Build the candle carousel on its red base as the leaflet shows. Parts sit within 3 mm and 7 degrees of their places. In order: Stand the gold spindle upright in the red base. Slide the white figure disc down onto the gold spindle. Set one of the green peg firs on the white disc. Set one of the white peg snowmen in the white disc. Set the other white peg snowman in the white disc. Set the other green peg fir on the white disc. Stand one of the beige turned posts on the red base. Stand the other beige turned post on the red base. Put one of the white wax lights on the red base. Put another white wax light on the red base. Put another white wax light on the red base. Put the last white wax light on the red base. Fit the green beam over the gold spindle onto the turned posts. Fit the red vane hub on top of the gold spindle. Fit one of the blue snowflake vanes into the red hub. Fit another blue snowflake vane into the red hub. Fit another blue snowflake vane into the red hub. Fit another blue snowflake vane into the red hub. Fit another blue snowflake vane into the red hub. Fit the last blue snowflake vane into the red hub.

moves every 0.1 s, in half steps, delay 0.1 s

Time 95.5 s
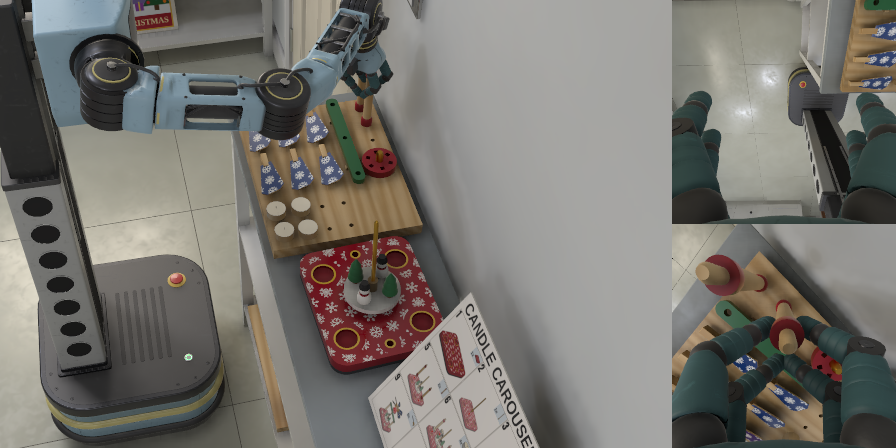C549 R527830629510598517586500449012t519488630i519516631m481506630r481495630e486774551 L471788682500600500523500403112t519566631i519434631m481434631r481566631e410752723

R498454494
R499446486
R498442471
R500448440
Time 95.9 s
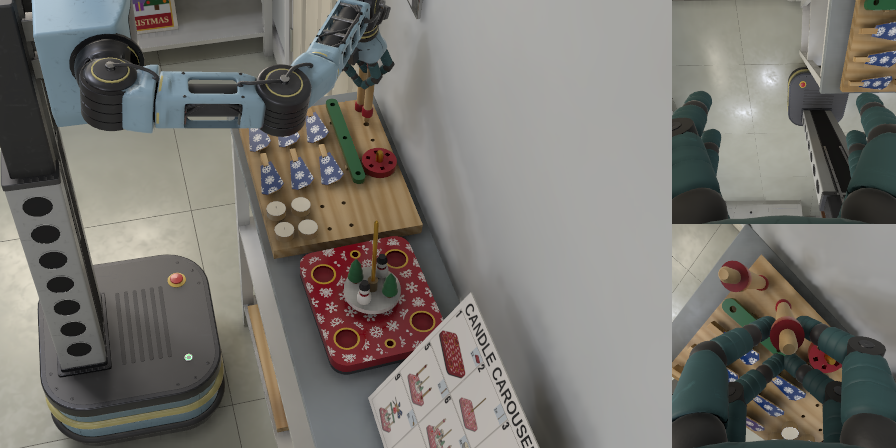C549 R527823628510598517586500449012t519488630i519516631m481506630r481495630e486771550 L471788682500600500523500403112t519566631i519434631m481434631r481566631e410752723

R503456408e502480416
R508464381
R510472367
R513476362
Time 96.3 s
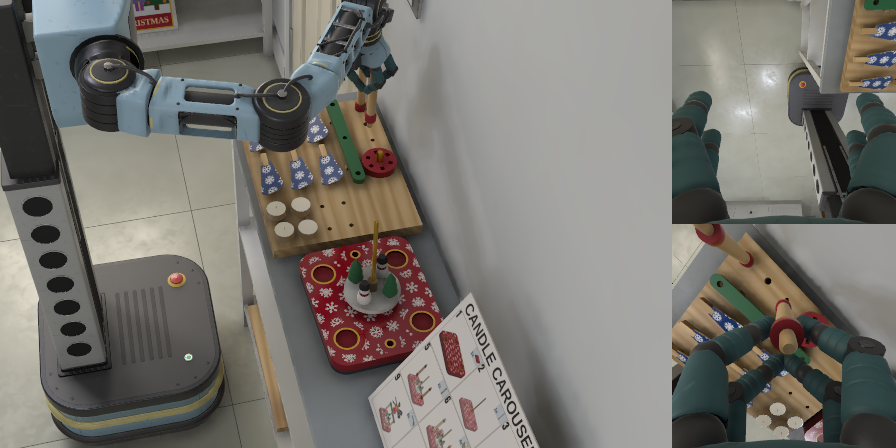C549 R528815613511598517586500449012t519488630i519516631m481506630r481495630e487768538 L471788682500600500523500403112t519566631i519434631m481434631r481566631e410752723

R518480361
R522480363
R525480363498498501500e468488414
R526480362
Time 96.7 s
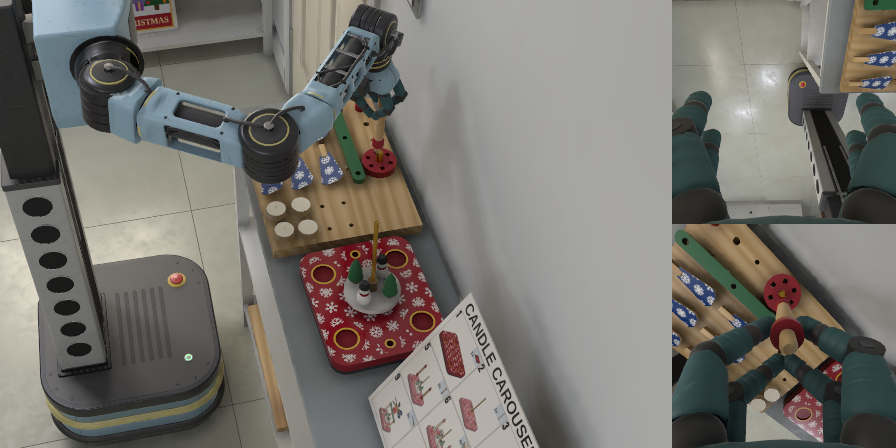C549 R531812591511598517586500449012t519488630i519516631m481506630r481495630e483768520 L471788682500600500523500403112t519566631i519434631m481434631r481566631e410753723

R527480364
R527480364
R527480364497500500500
R525480363
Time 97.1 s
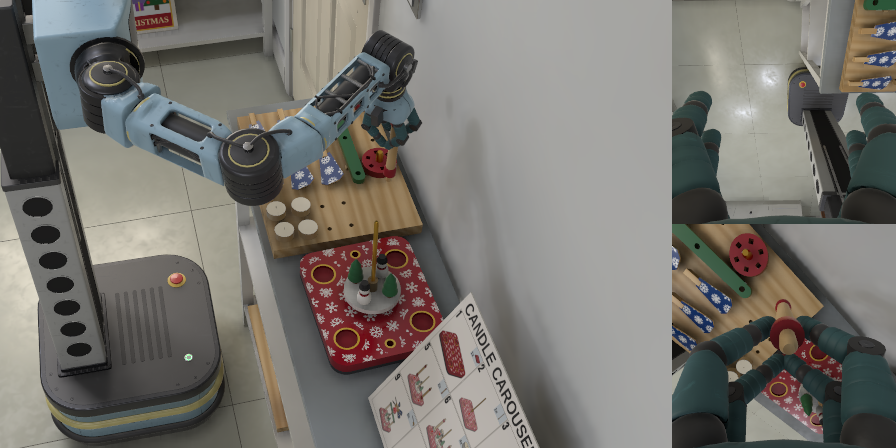C549 R536809568510598517586500449012t519488630i519516631m481506630r481495630e477766507 L471788682500600500523500403112t519566631i519434631m481434631r481566631e410753723

R521482366497498500500
R519484366e466488458
R517486364499498498500
R512488363
